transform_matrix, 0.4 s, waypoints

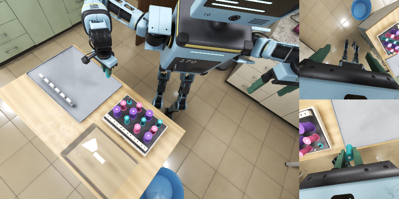R 215 -481 1053, 0 -1 -100, -62 -79 1, 23. L 412 129 1285, 0 0 -100, 0 -100 0, 110. Base. Camera 695 -343 1692, -46 11 -88, -1 99 13
right matrix: 0.787 -0.617 -0.001 0.215 -0.617 -0.787 -0.007 -0.481 0.003 0.006 -1.000 1.053; gripper: 0.023
left matrix: 1.000 0.000 -0.001 0.412 0.000 -1.000 0.002 0.129 -0.001 -0.002 -1.000 1.285; gripper: 0.110
base: 0.000 0.000 0.000

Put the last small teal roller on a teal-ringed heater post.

right matrix: 0.787 -0.617 0.005 0.312 -0.617 -0.787 0.001 -0.365 0.003 -0.004 -1.000 1.038; gripper: 0.012
left matrix: 1.000 0.000 -0.001 0.412 0.000 -1.000 0.001 0.129 -0.001 -0.001 -1.000 1.285
